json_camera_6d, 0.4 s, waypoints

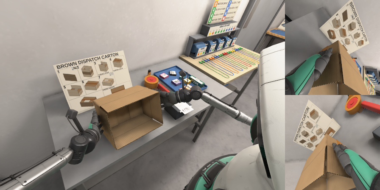R 32 36 713, -91 33 -23, -26 -3 97, 31, tips 55 104 75, 26 144 96, 4 155 99, -18 146 97, -40 122 85. L -128 95 626, 69 -31 65, 65 -11 -75, 29, tips 55 -104 74, 27 -142 99, 5 -154 101, -17 -144 98, -39 -123 85. Base. Camera 692, 7 -74 -66
{"right": {"position": [0.032, 0.036, 0.713], "rotation": [-0.312, -0.943, -0.112, -0.258, -0.029, 0.966], "gripper": 0.031, "thumb": [0.055, 0.104, 0.075], "index": [0.026, 0.144, 0.096], "middle": [0.004, 0.155, 0.099], "ring": [-0.018, 0.146, 0.097], "little": [-0.040, 0.122, 0.085]}, "left": {"position": [-0.128, 0.095, 0.626], "rotation": [-0.304, -0.944, -0.129, 0.652, -0.107, -0.750], "gripper": 0.029, "thumb": [0.055, -0.104, 0.074], "index": [0.027, -0.142, 0.099], "middle": [0.005, -0.154, 0.101], "ring": [-0.017, -0.144, 0.098], "little": [-0.039, -0.123, 0.085]}, "base": [0.000, 0.000, 0.000]}

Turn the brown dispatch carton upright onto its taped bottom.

{"right": {"position": [0.028, 0.008, 0.719], "rotation": [-0.437, -0.886, 0.157, -0.168, 0.251, 0.953], "gripper": 0.015, "thumb": [0.056, 0.104, 0.075], "index": [0.027, 0.139, 0.101], "middle": [0.004, 0.149, 0.107], "ring": [-0.017, 0.143, 0.100], "little": [-0.040, 0.123, 0.085]}, "left": {"position": [-0.126, 0.065, 0.634], "rotation": [-0.419, -0.897, 0.140, 0.524, -0.364, -0.770], "gripper": 0.015, "thumb": [0.055, -0.103, 0.075], "index": [0.027, -0.143, 0.096], "middle": [0.005, -0.147, 0.109], "ring": [-0.017, -0.143, 0.099], "little": [-0.040, -0.123, 0.085]}, "base": [0.000, 0.000, 0.000]}
